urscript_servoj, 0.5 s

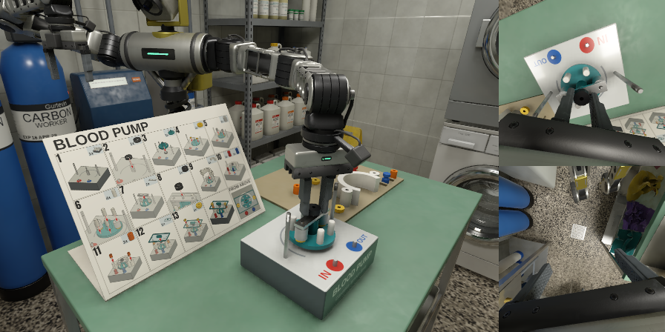R joints 122 52 -90 128 -59 98 -102, 295 -171 314, 0 0 -100, 0 100 0, 110. L joints 83 55 -80 39 84 -90 -164, 509 551 140, 0 0 -100, 52 -85 0, 27. Torso joints 476. Base. Camera 1026 580 440, -88 -26 -40, -29 96 1
servoj([2.1300, 0.9129, -1.5700, 2.2324, -1.0282, 1.7032, -1.7843]) # right
rq_move(0) # right
servoj([1.4542, 0.9540, -1.3939, 0.6834, 1.4669, -1.5720, -2.8663]) # left
rq_move(191) # left
set_torso([0.476])
set_base([0.000, 0.000, 0.0000])

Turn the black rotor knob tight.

servoj([1.4203, 0.9583, -1.3159, 0.6990, 1.4187, -1.5870, -1.8331]) # left
rq_move(171) # left
